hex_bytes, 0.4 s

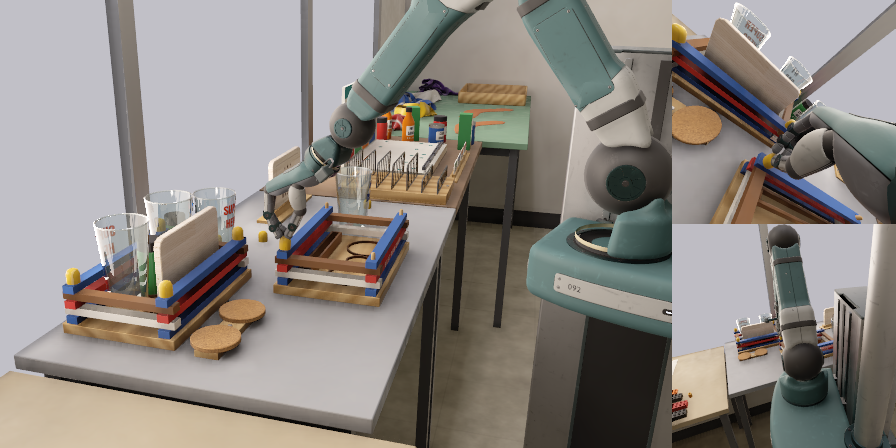R -88 393 1118, -3 100 5, -91 -5 42, 0, tips 16 40 123, 24 56 124, 6 54 122. Base. Camera 1312, 0 32 95, 100 -1 0

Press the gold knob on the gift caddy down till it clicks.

7F59786BA84D83783DFFF8018147F7800800800800800800800800800
